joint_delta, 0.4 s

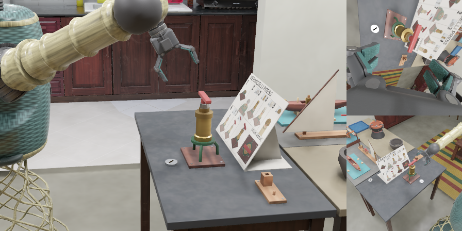R joints 130 46 67 130 85 83 -1, 630 -161 345, 47 -17 -87, 86 -11 49, 112. Torso joints 596. Camera 79 -1743 791, 30 89 -34, 95 -31 2

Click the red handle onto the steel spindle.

done
